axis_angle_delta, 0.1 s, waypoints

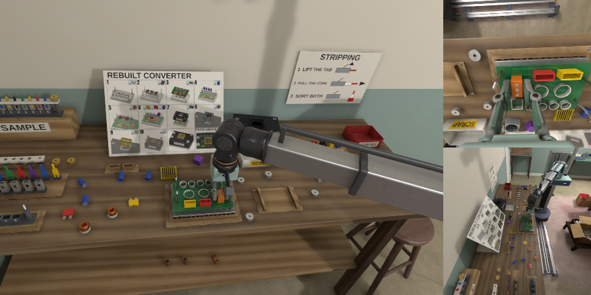R 793 -424 64, 1 -1 -100, 100 1 1, 24. Base. Camera 945 155 753, -18 -74 -64, -98 16 9

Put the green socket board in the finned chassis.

position: 0.0 0.0 0.0; rotation: 0.63 0.62 -0.46 0.5; gripper: 2.5
base: 0.0 0.0 0.0
